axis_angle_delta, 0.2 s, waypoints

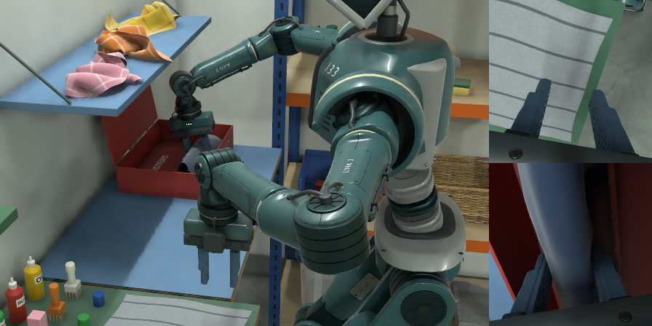R 481 -336 43, -20 0 -98, 98 1 -20, 37. L 282 312 123, 1 0 -100, -100 0 -1, 40. Base. Camera 58 1268 799, 17 -89 -42, -98 -19 0

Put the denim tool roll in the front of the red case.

right position: 0.1 0.1 -1.0; rotation: 0.00 -1.00 -0.10 5.3; gripper: 2.7
left position: 0.0 0.0 0.0
base: 0.0 0.0 0.0
